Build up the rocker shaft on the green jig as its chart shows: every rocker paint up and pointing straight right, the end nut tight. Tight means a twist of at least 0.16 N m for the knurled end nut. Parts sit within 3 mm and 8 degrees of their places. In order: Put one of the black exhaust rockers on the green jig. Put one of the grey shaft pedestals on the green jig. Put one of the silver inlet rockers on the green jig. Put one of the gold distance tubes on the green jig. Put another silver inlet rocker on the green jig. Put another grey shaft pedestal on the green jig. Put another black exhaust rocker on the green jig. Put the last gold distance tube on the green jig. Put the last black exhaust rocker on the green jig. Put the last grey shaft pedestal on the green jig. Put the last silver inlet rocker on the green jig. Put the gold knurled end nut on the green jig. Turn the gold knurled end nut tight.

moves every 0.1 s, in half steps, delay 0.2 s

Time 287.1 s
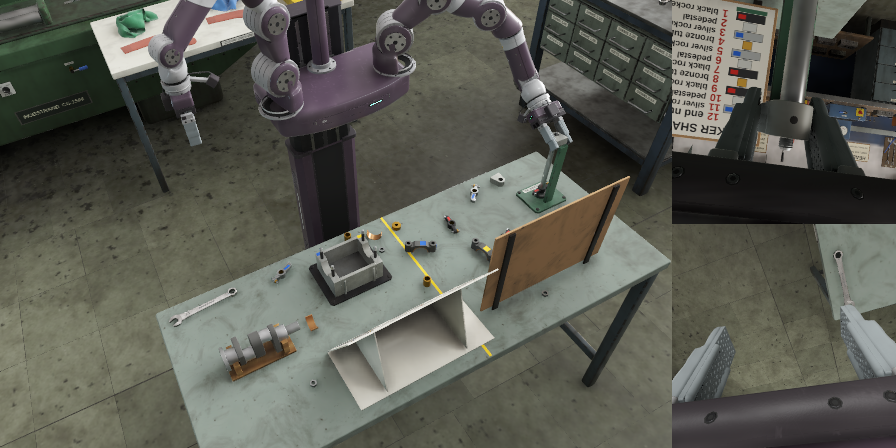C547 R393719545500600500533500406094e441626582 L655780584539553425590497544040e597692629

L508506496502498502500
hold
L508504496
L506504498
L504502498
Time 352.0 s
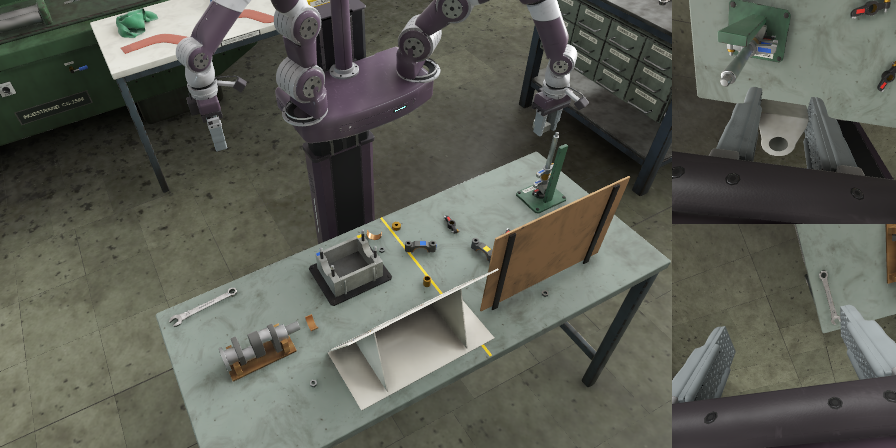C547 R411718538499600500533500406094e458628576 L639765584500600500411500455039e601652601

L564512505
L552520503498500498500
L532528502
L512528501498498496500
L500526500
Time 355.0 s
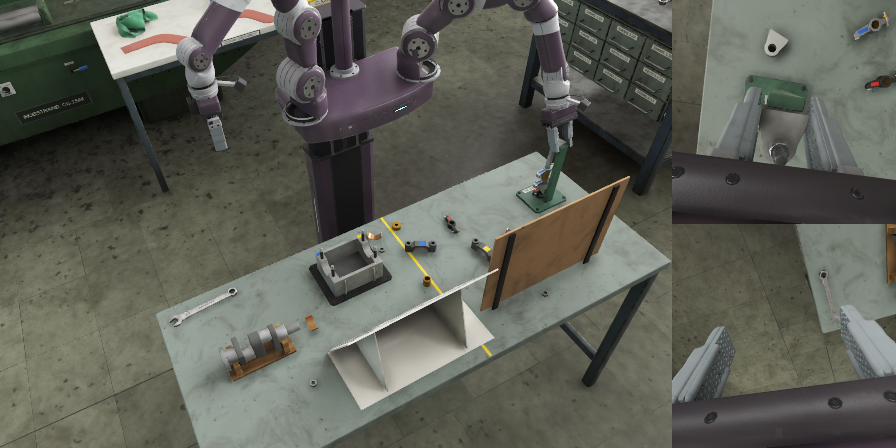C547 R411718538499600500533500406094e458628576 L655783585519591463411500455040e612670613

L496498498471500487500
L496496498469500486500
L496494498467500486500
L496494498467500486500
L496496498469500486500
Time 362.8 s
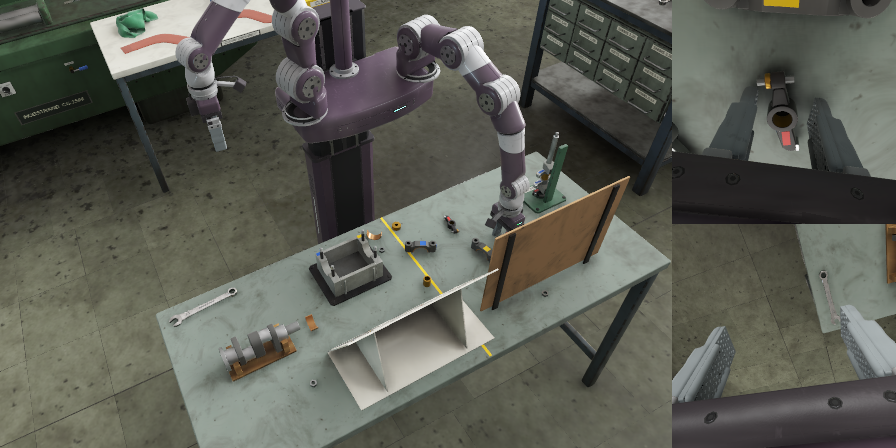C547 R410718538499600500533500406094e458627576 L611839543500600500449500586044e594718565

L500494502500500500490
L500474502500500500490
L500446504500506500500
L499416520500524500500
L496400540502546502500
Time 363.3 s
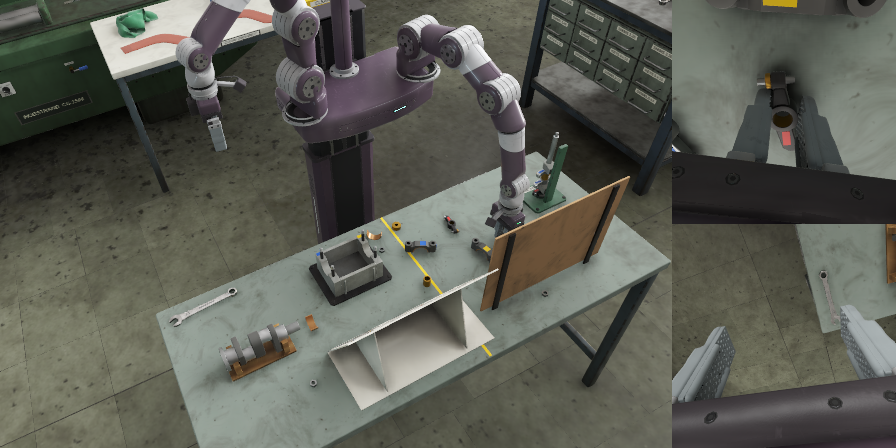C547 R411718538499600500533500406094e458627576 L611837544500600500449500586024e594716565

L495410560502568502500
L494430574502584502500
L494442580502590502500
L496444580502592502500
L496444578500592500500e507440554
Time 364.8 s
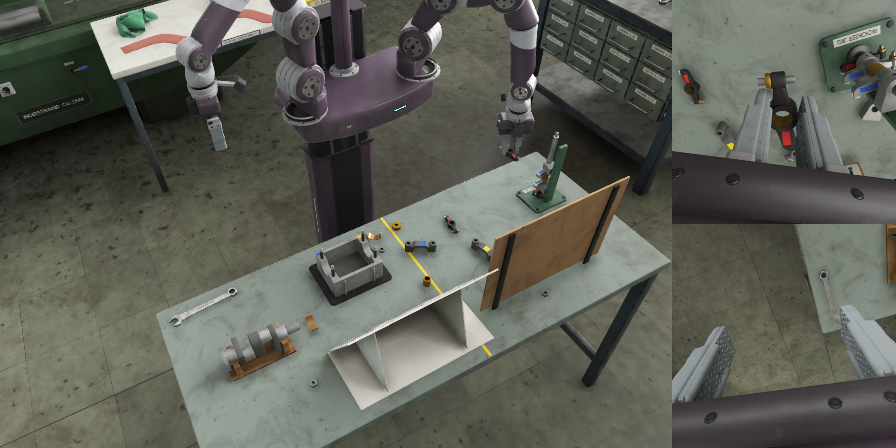C547 R411718538500600500533500406094e457627576 L618787589500600499600500498024e600663600

L574444532500592498500
L574444530502592500500
L570448529502588500500
L557458523500570500500
L541470516500550498500
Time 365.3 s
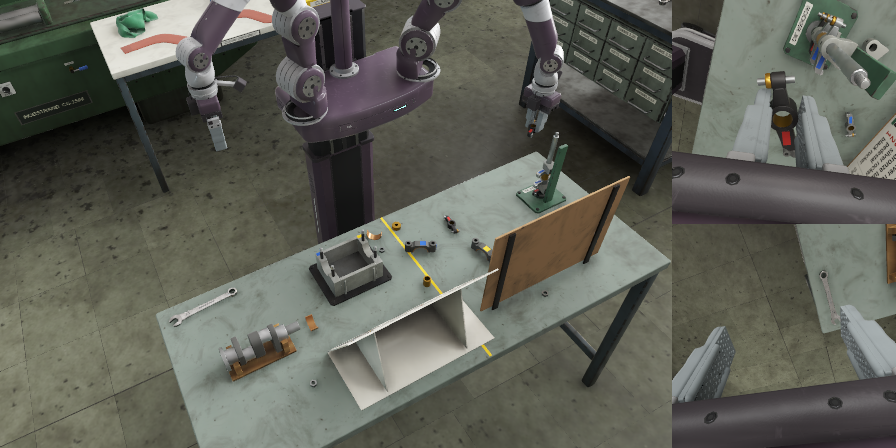C547 R411718538500600500533500406094e457627576 L638771599500600500557500418024e601656610

L520484509500526498500
hold
hold
L498498500500500500500
hold
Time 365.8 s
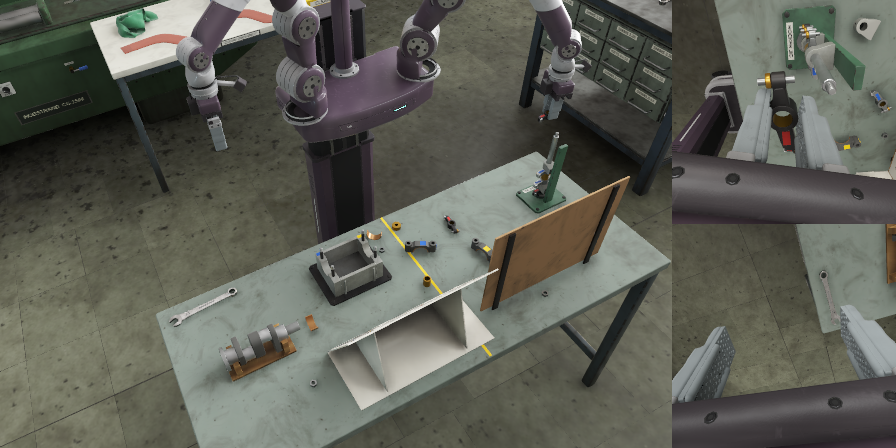C547 R411718538499600500533500406094e457627576 L647764603500600500521500402024e603655613

L500498498
L507500482
L518504465
L524510455
L524516453
L518522465
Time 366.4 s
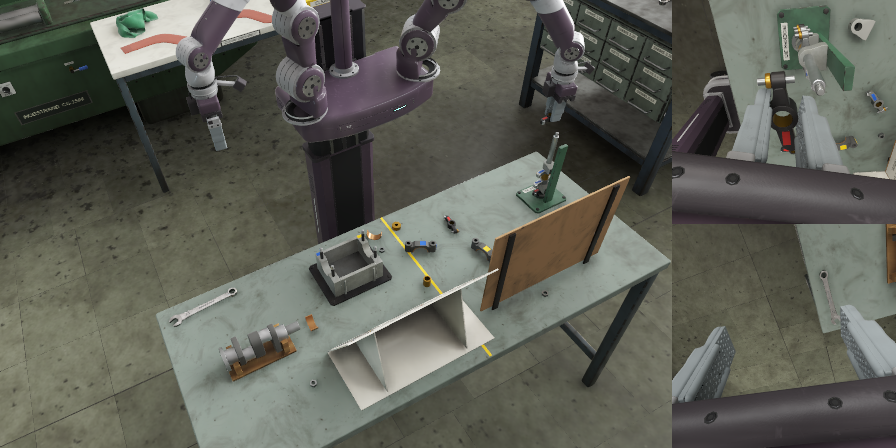C547 R410718538500600500533500406094e457627576 L649765599500600500521500402024e604657610

L507526484
L500526498
L498524502
L498518502
L498512500
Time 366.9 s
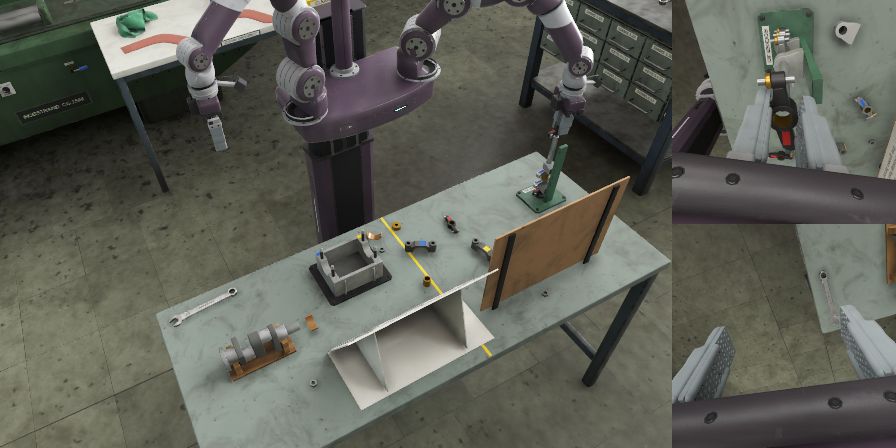C547 R411718538499600500533500406094e457627576 L653772592500600500521500402024e608664606

L498510500
L498508500
L498504500
hold
hold
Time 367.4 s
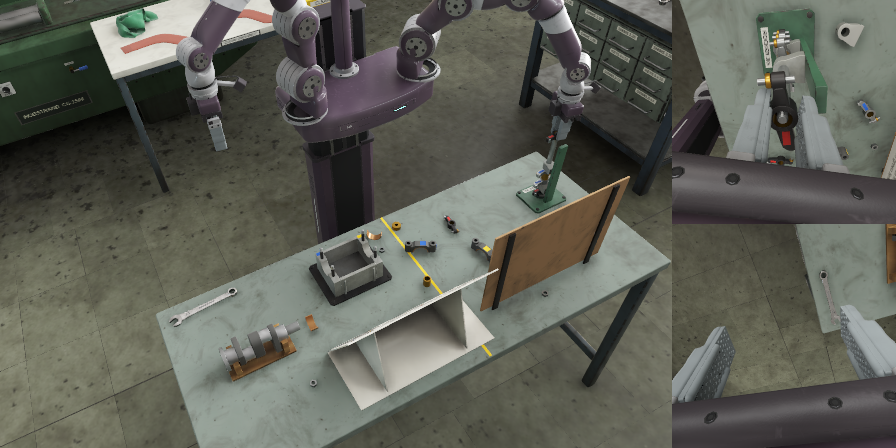C547 R411718538499600500533500406094e457627576 L653776592500600500521500402024e610666605

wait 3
L496498500
hold
hold
L498508500503500488508
L498518500505500476500
L500512500505500474500
L498500500503500480500
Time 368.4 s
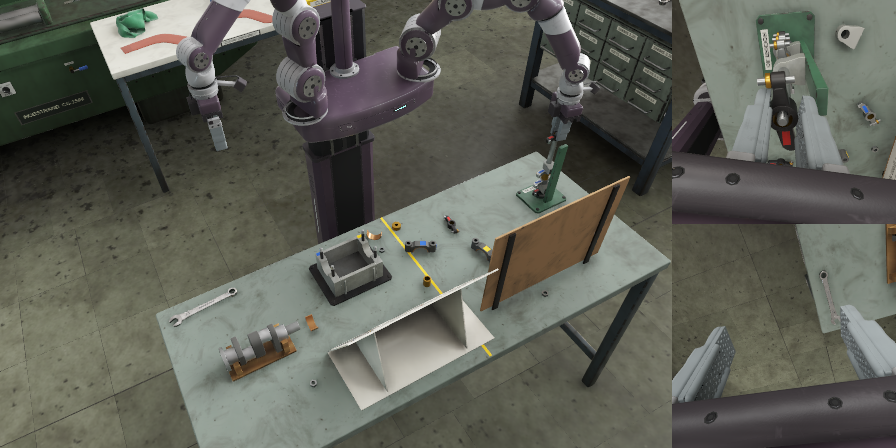C547 R411718538499600500533500406094e457627576 L653777592503600501521500402025e609666605

L500496500503500482500
L500496500503500482500
L500496498503500482500
L498496498503500482500
L500498498503500482500
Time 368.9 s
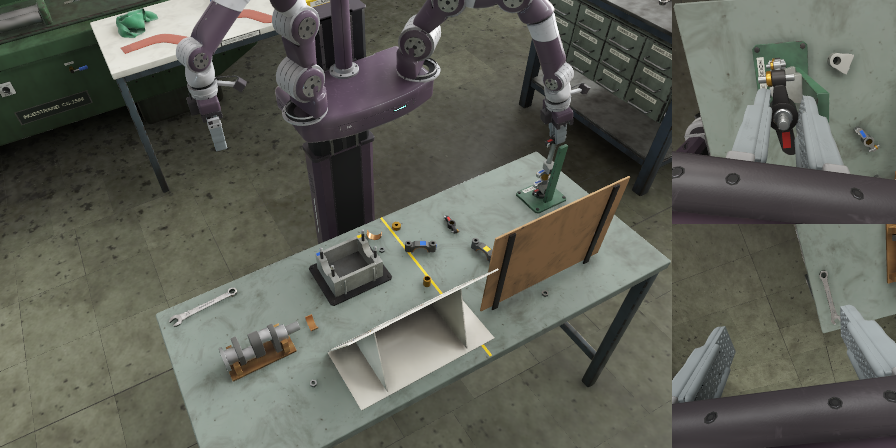C547 R411718538499600500533500406094e457627576 L653779592524597505521500402025e604665603

L500498500503500482500
L500498500503500482500
L498496500503500482500
L500496500503500482500
L500498500505500482500
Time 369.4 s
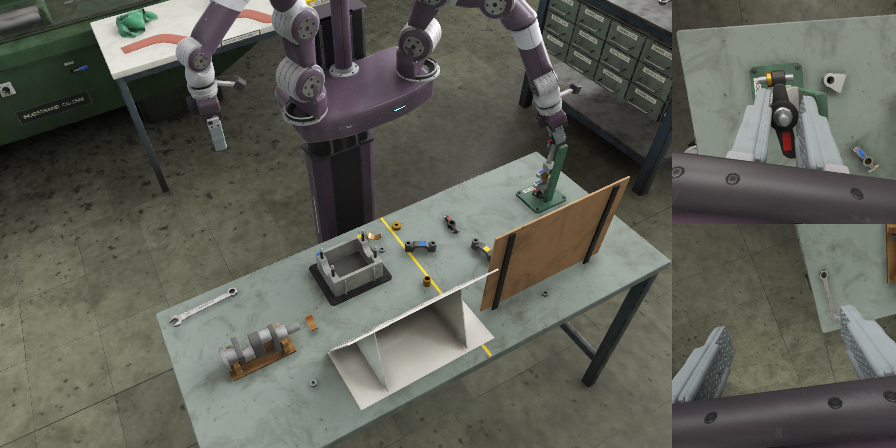C547 R410718538499600500533500406094e457627576 L654779592540591508521500402025e594670604

Re500502500 L500496500507500476500e454532506
L500498502508500468500
L500498502508500464500
L500500502506500466504
L500518500503502480500e511520479
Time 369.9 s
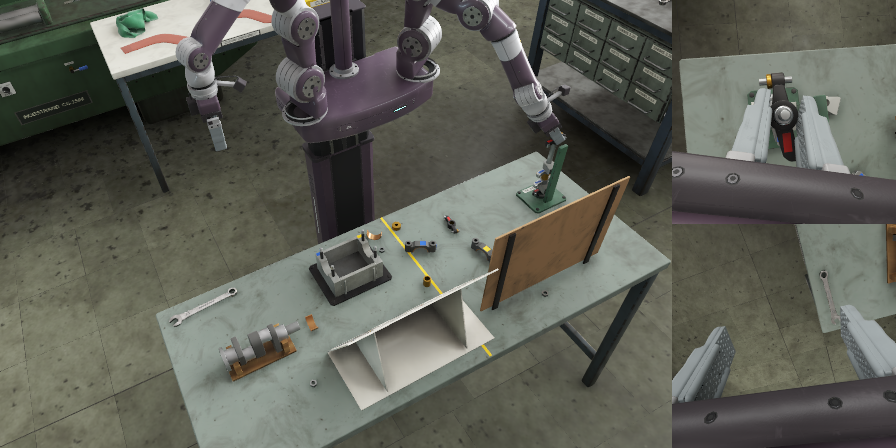C547 R410718538499600500533500406094e458627576 L654778592559579513521501402025e582679605

L500538500e525526481
Re498502500 L500560500500500500500e531540478
L500572500e537550478
Re502502502 L500562502e531546480
L500546502e523534487
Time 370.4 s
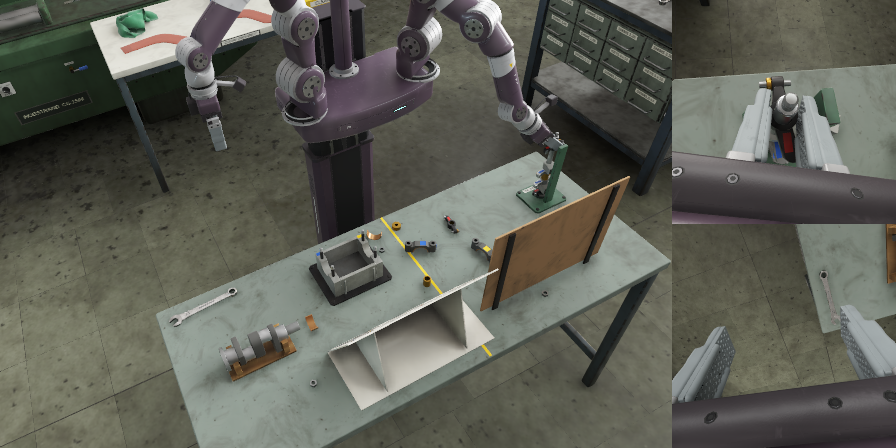C547 R410718538500600500533500406094e458627576 L654786592571568515521500402025e585685600

Re498494498 L500528500e516522491
L500518502e510514494
L500512502
L498512500
L498508500
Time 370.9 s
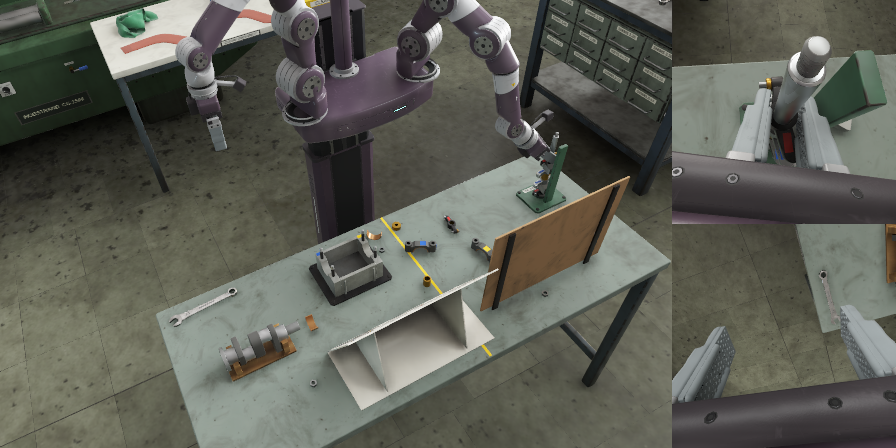C547 R410718538499600500533500406094e457627576 L654797592572568515521500402025e591694596

hold
hold
hold
L498504502
L498504502500500502510
L498502502500500502507
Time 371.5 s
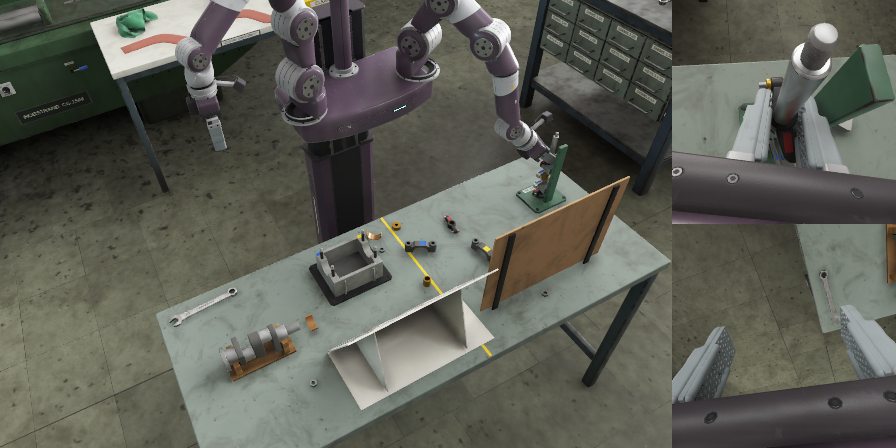C547 R410719538500600500533500406094e457627576 L654798592572567515521500402025e592695596

hold
hold
L498498500
Re500500502 L486486497e498482494
Re502500500 L470472494e491466488
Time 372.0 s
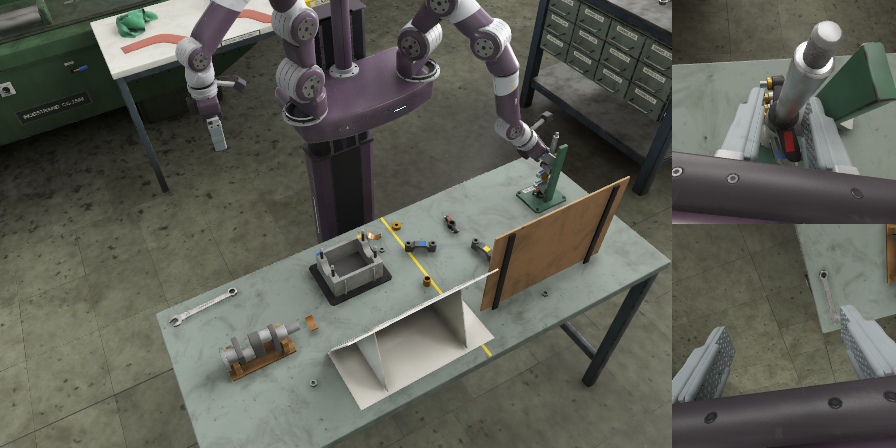C547 R410718538499600500533500406094e458627576 L654799592572568515521500402032e592695596

Re502500500 L459464490500500502500e481458487
L455462484500500506500
L442472459497500520500
L426482430494498536500
L417494410490496545500
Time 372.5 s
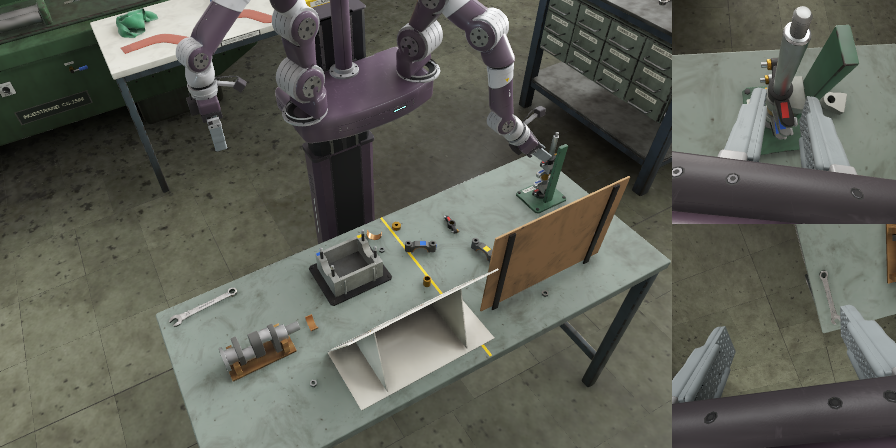C547 R410718538499600500533500406094e458627576 L644791588569571515520500402032e588686594

L413508402488494547512
L409520404490488541500
L405530411492482532500
L402538417493478524500
L398544421493476518500
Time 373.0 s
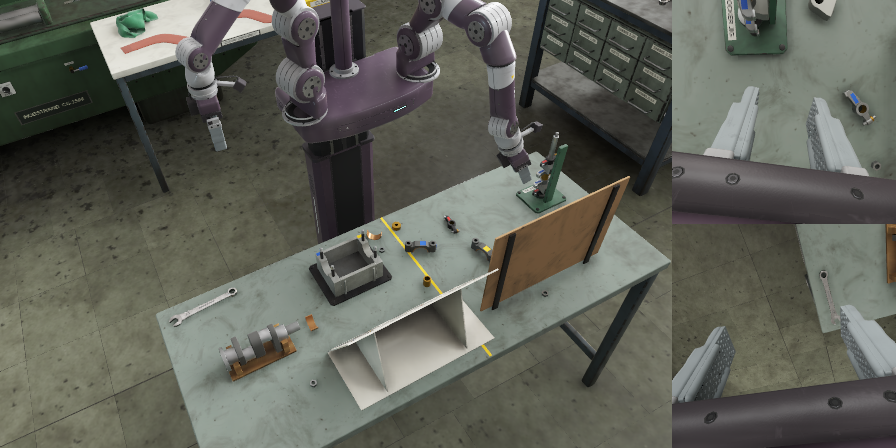C547 R410718538499600500533500406094e458627576 L621792564539592511528500404044e585675579

L398546423493474514500
L398546423493474514500
L398544423491474514500
L398546423491474514500
L400546423491474514500
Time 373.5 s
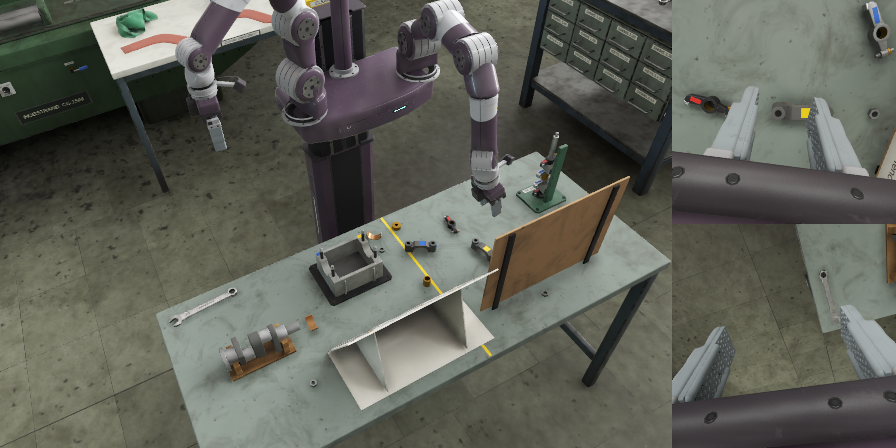C547 R410719538499600500533500406094e458627576 L594804542522597512549500413044e574683560

L400546425489474515500
L398546425489474513500
L398544425489474513500
L400544425487474513500
L406542429487476511500
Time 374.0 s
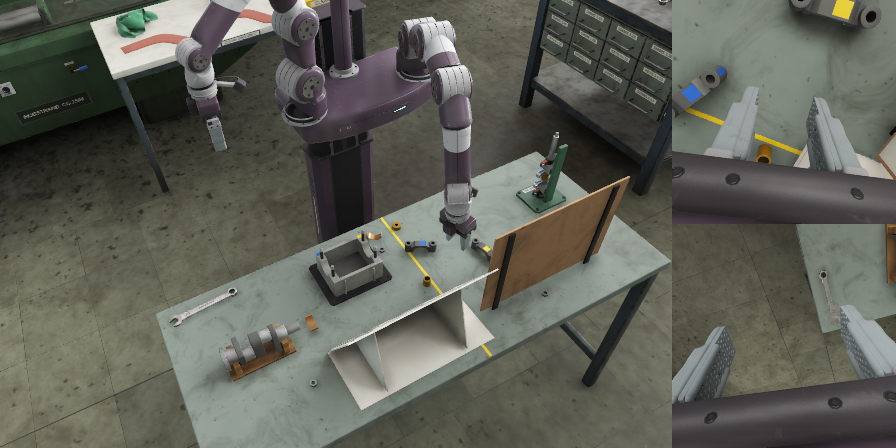C547 R410719538499600500533500406094e458627576 L567817521509599508569500427044e560697549

L425534444488480509500
L448522461490486508500
L473510479
L490502495496498502500
hold
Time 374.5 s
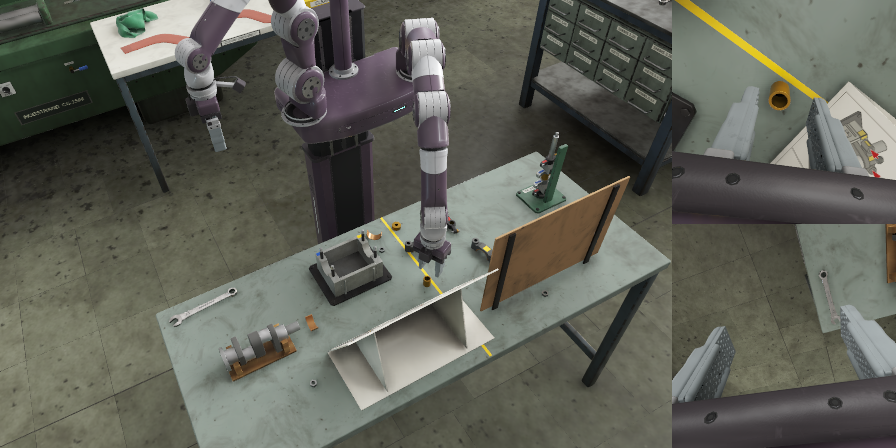C547 R410719538500600500533500406094e458627576 L548826506501600501580500441044e548712547

hold
hold
hold
L502500502
L504500504
hold
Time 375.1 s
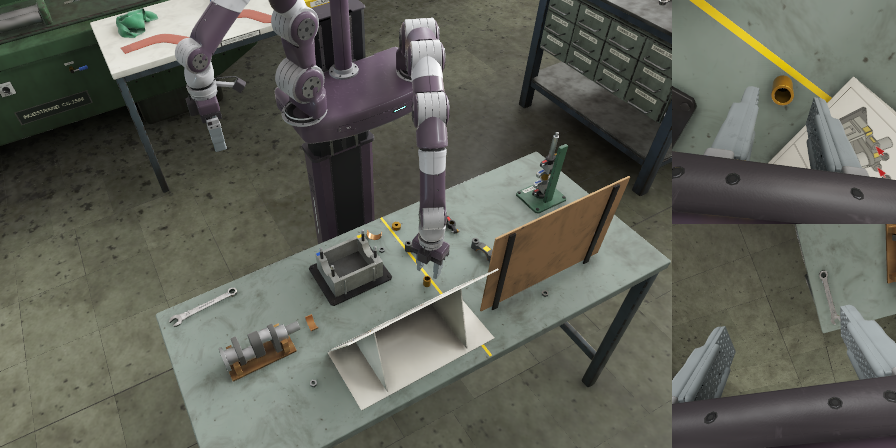C547 R410719538500600500533500406094e458627576 L547826505500600500581500441044e548713547

hold
hold
L500520504
L498540504
L500540504
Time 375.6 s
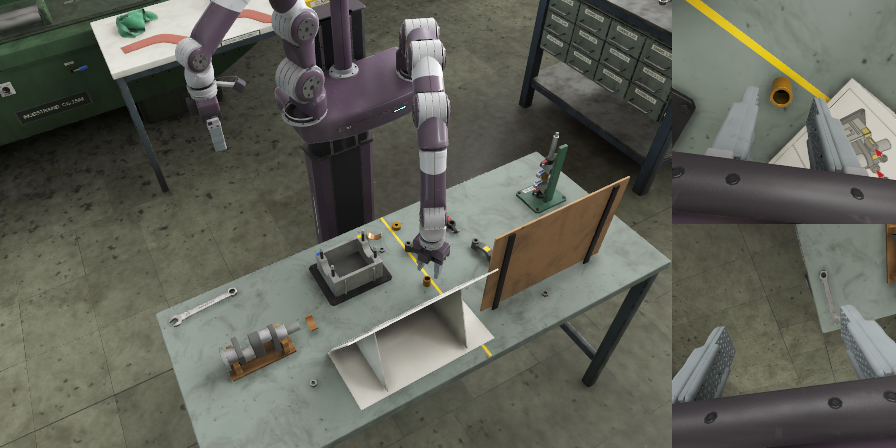C547 R410719538500600500533500406094e458627576 L548827505500600500581500441044e548713547

L500532502
L500526502
L500522502
L502512502
hold
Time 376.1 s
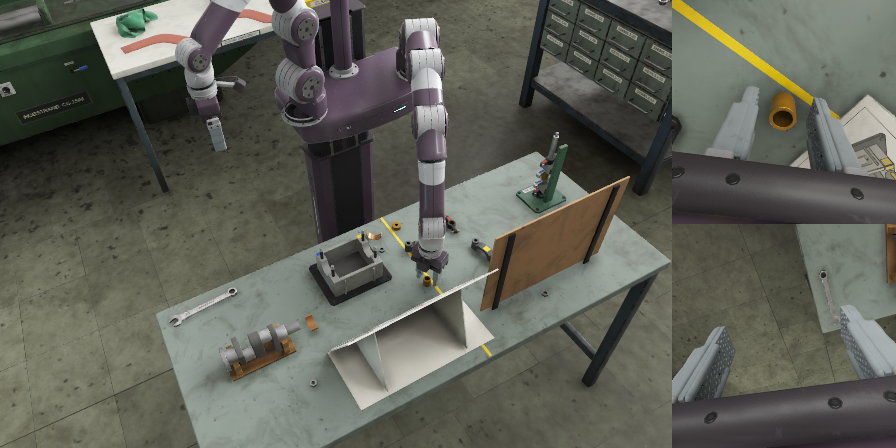C547 R410719538500600500533500406094e458627576 L547836506500600500581500441044e548724548

hold
L500498504
L500500504500500500460
L500500502500500500460
L500498502500500500473
hold
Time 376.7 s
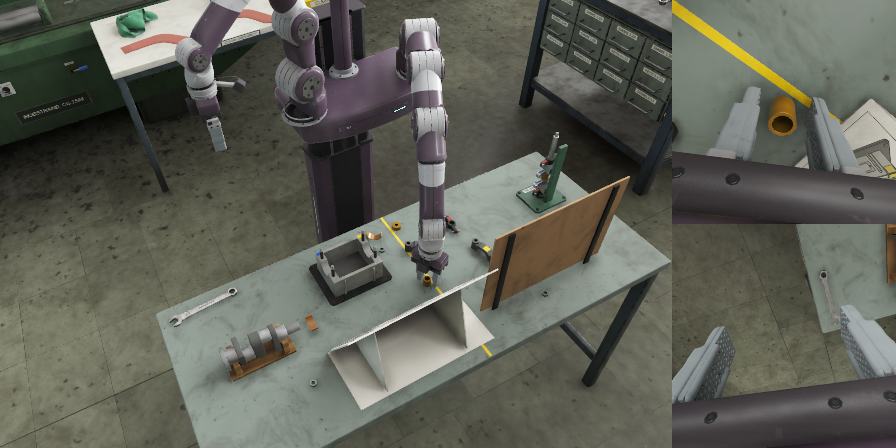C547 R410719538500600500533500406094e458627576 L548838506500600500581500441027e548726548

L500494502
L502474502
L504450506
L519424519500504500500
L538410538502508502500
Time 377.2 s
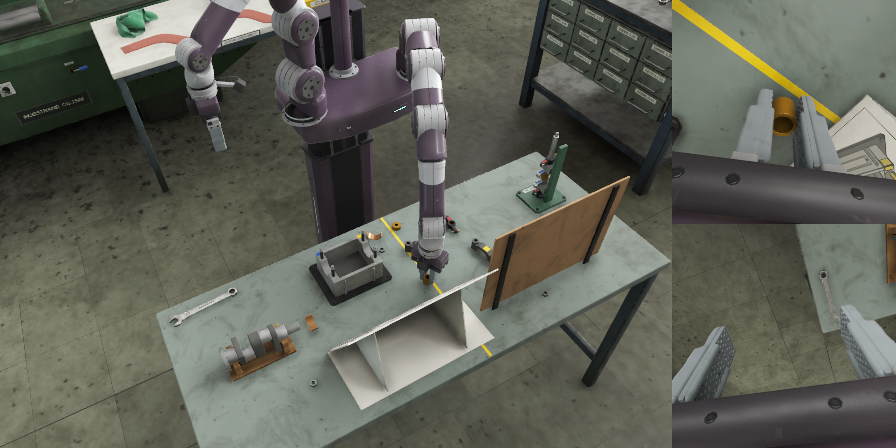C547 R410719538500600500533500406094e458627576 L548834506500600500581499441022e548723548

L559416557502512502500
L576434574502516500500
L584444584502518500500
L586446586502518500500
L586446586502518500500
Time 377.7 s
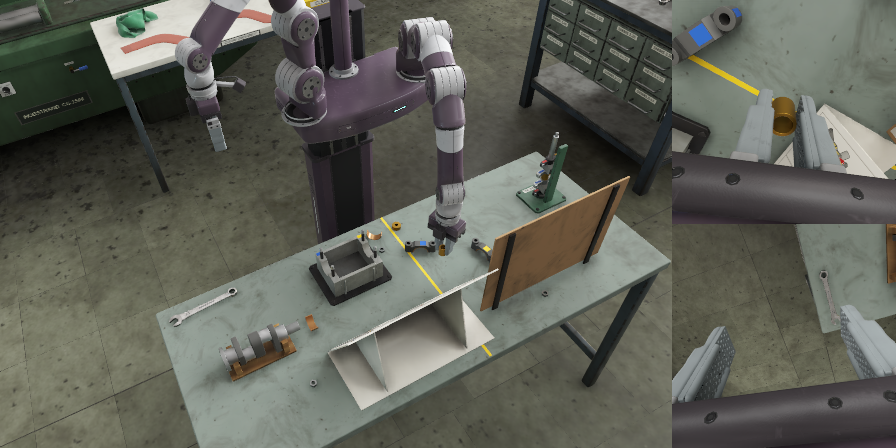C547 R410719538500600500533500406094e458627576 L562815519500600499574500433022e556697549

L584448584502518498500
L584448584502516498500
L584448584502516500500
L586448586502518500500
L586448584502518500500
